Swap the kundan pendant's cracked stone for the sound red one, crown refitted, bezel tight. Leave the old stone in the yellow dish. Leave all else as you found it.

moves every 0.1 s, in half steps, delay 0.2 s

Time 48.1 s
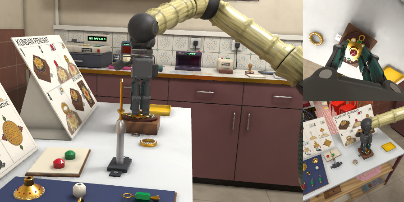C512 R496559491500600500487500599042e556476592

hold
hold
hold
hold
R500498500500500500479
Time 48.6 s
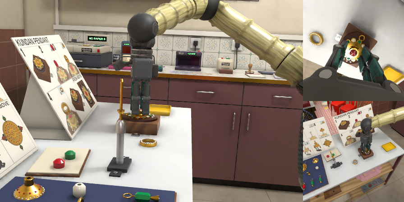C512 R496559491500600500487500599042e556477592

hold
hold
hold
hold
hold
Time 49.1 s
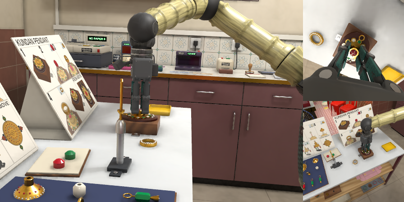C512 R496559491500600500487500599026e556476592

R500500498500500500494
hold
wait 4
R500488500
R500476500
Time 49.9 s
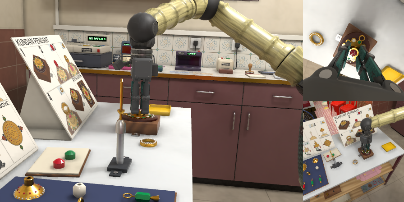C512 R496559491500600500487500599026e556476592

R498468492
R491466478
R474476449
R459488424e465504423
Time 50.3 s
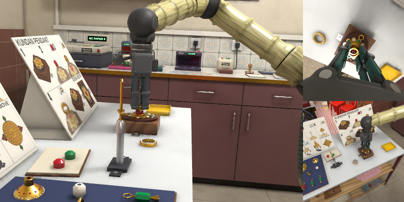C512 R495555491500600499487501599026e556475592

R452504412e458514414
R454520414500500502500e458520416
R463546430e461528430
R474572449e466536451
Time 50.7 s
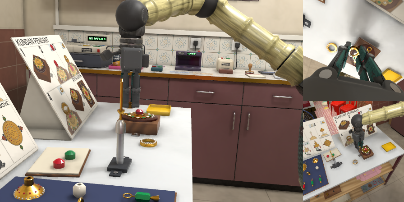C512 R487552476501600500487500599026e550475576

R485576473
R494564492
R500544500
R500526500
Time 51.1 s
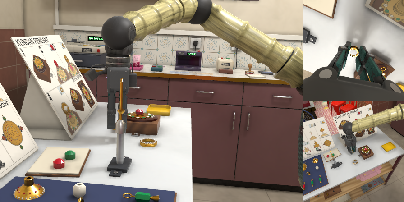C512 R481565464501600500487500599026e542482564

hold
R502502500
hold
hold
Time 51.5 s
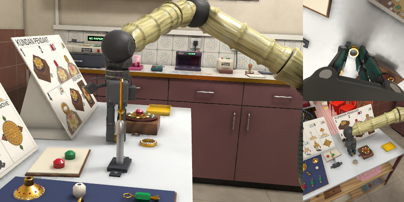C512 R481571464500600500487500599026e541484564

R500502500500500500513
hold
hold
hold
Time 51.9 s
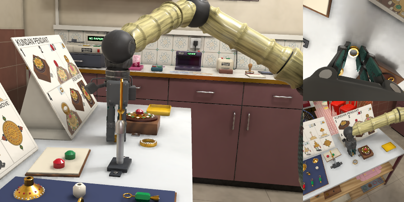C512 R481572464500600500487500599035e541484564

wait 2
R500478500
R502454502e508486506
R509428512e519474515
R513416525e527464527
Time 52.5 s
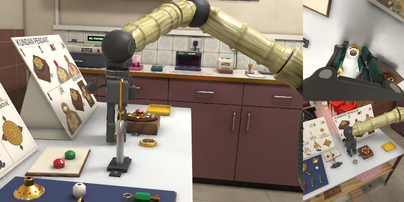C512 R481570464500600500487500599039e541484564

R528428551e534464553
R541450576e541468576
R548478590e544482590
R548502590e540494590
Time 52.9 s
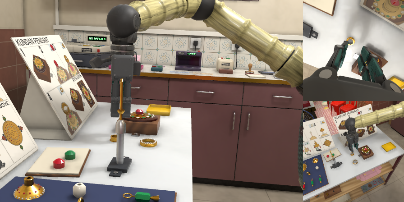C512 R484554470499600500487500599039e547477571

R537524568e527504569
R524536543e512510542
R513538521e501512520
R504528506e496510504
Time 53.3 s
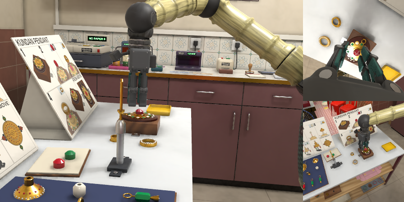C512 R494553488499600499487501599039e556474590

R500516500
hold
hold
hold
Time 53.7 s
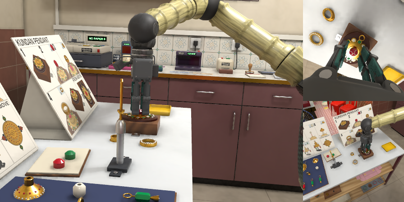C512 R496560491500600500487500599039e556476592

R500500498500500500477
hold
hold
R502498500
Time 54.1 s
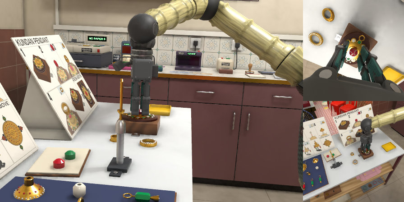C512 R496560491500600500487500599027e556477592

hold
R500500500500500500493
R500500500500500500504
hold
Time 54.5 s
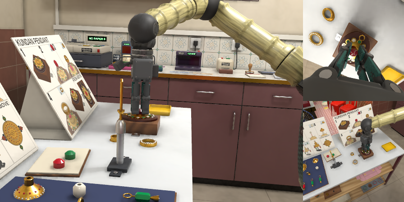C512 R496559491500600500487500599021e556476592

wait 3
R500488498
R500474500
R502466508
R507466522
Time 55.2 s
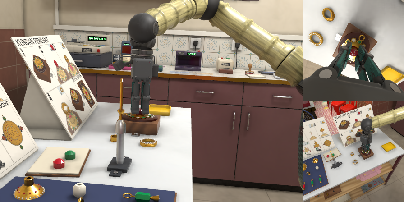C512 R496559491500600500487500599021e556476592

R514474551e528496547
R524484581e541504572
R528492597e550510584
R528496599e552514582
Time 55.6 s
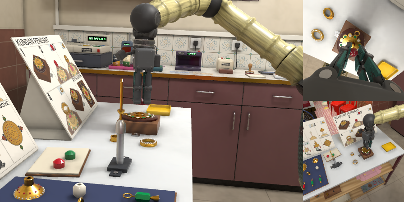C512 R497552497500600500487500599021e560474598

R528500599e554516580
R528502601e555520578
R528500599e557522574
R528506597e559526572
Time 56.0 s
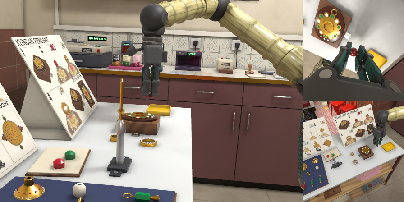C512 R504551519500600499487501599021e572477616

R526524591e551534566
R521544577e540538556
R514556549e520534535
R507552520502500500500e503524514
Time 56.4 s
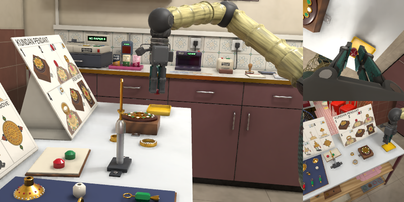C512 R510553540500600499487501599021e585483633

R502530504
R502510498
hold
hold
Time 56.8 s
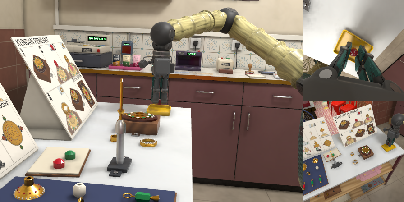C512 R512564547500600500487500599021e588489638

hold
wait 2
R498498498
hold
hold
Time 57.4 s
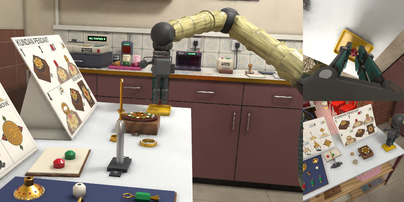C512 R512564547500600500487500599021e588489638

hold
R502518500
R502534498
R500532498
R500518500
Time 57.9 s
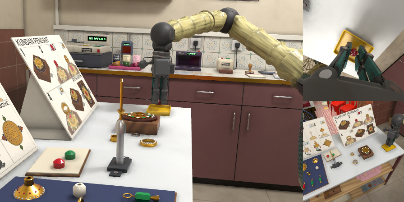C512 R512565547500600500487500599021e588489638

R500508500
hold
hold
hold
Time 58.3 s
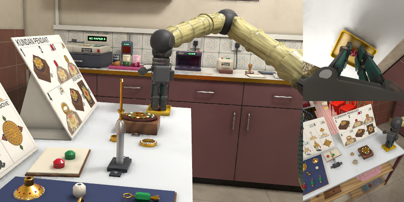C512 R512570547500600500487500599021e586490638

R502498500500500500510
hold
R500500498
R500500498
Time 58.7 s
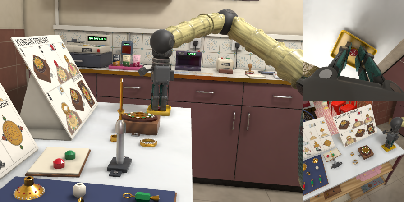C512 R512570547500600500487500599029e587490638

hold
hold
R500480500
R500456496500502500500e506488498
R495430486500514500500e503474488
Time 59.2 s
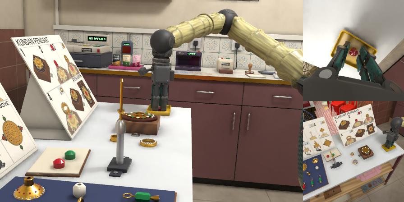C512 R512570547500600500487500599031e587490638

R485418475502528500500e495458472
R470432447500538500500
R455458422500542500500
R446482408500542498500
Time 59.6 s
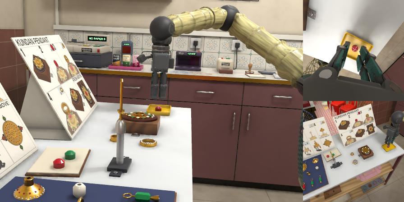C512 R510556544500600500498500600031e587485635

R446496406500542500507e436468411
R446500406500544500500e438474409
R444500404498544500500e442476404
R444500402498542502500e446478402
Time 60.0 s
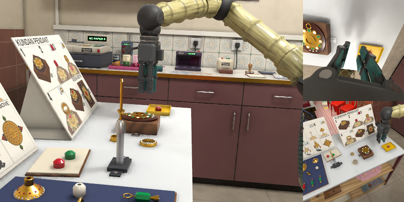C512 R499551526500600500530500595033e575475617

R444500404500542502500e448484400
R446500406500542502500e452488400
R446502406498542502500e456492400
R446502404498542502500e459496396
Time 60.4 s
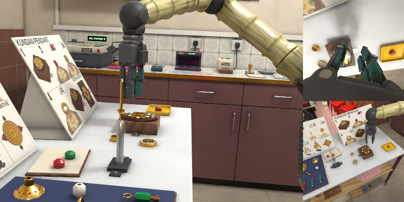C512 R487550505501600500559499580038e562470595

R446502404500542502500e461502394
R446500404500544502500
R448500402498544502500
R452502402498542502500
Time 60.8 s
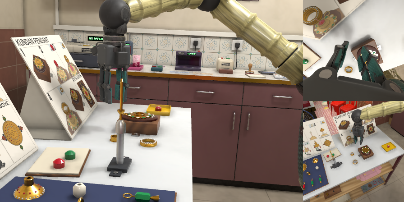C512 R475550484501600501582499557038e552469571

R454502402500540502500e473522391
R456500402500534502500e475532393
R460502400498524502500
R465502395498512502500
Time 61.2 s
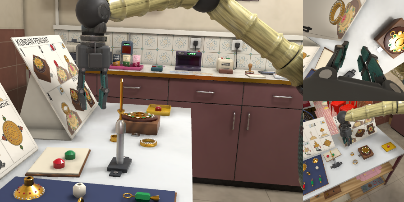C512 R464550462501600501596499528038e546472546

R473502395
R485504393
R497508392500500502500e498546398
R506522398e500550408
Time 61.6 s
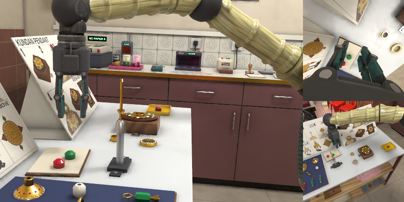C512 R457550442501600500599499517038e542481522

R508540412e501548422
R508554446e496538456
R503556478
R500536498
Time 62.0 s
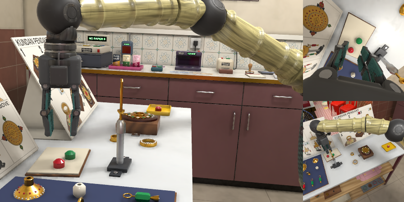C512 R457555417500600500599500517038e542492501

hold
hold
hold
hold
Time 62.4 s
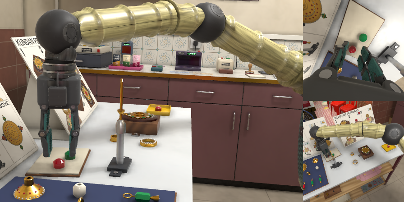C512 R457563414500600500599500517038e541495499

R500502502
R500500504
hold
R500500500
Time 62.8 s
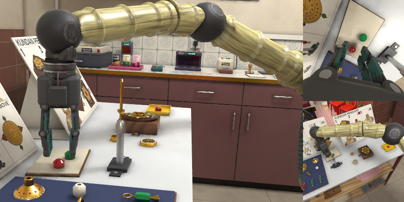C512 R457563414500600500599500517038e541495499

hold
hold
R498514496
R496528492
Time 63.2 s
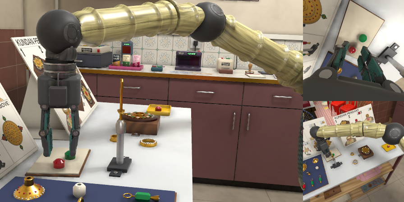C512 R457563414500600500599500517038e541495500

R496532492
R498522496
R502510500
hold
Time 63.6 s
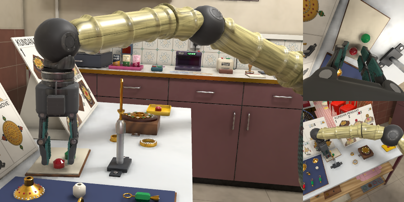C512 R456567413500600500599500517038e540498498

hold
R500498500500500500478
hold
R500500500
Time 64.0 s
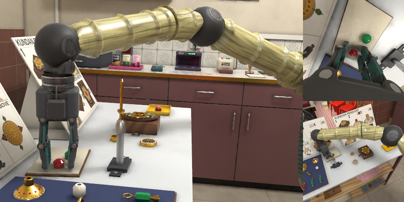C512 R456569413500600500599500517038e540499498

hold
hold
R500500500500500500493
R500500500500500500504
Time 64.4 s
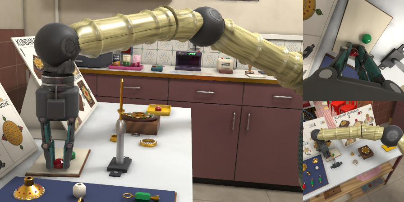C512 R456569413500600500599500517021e540499498

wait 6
R502500498
hold
hold
hold
R500480500500498500500
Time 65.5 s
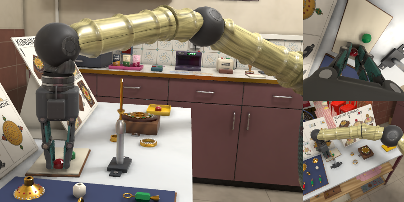C512 R456569413500600500599500517021e540499498

R498456500500490500500
R492426504500470500500
R483412513500452500500
R466428538500444500500
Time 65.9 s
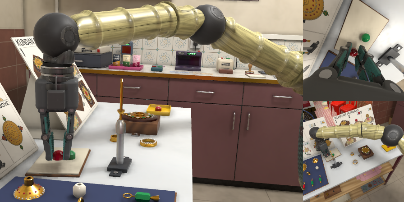C512 R456564413500600500598500520021e541497498

R459456564502442500500
R482480583502446500500e483476579
R518492589500448500500
R540492594498446500500
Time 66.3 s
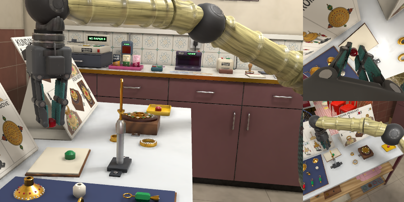C512 R449549423500600500579500561021e541496499

R550494598500444500500
R550500600500442498500e506460636
R550500600500442498500e508476632
R550500600502442498500e513482624
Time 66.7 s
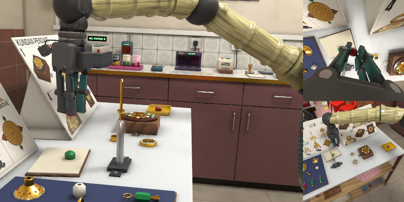C512 R458548444499600500547501588021e540483528

R552498600502442498500e517486621
R558498596502448498500e523488617
R564500591502456498500e529490613
R574502585500470498500
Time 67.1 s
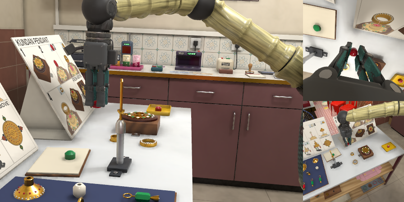C512 R469548466499600500505500600021e543478556

R581500577
R583508568
R579520561e537494574
R554534542e520506551
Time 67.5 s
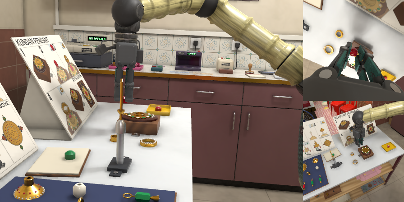C512 R486548484498600499486501599021e552474581

R523538519e501512518
R504530502
R500512496502500498500
hold
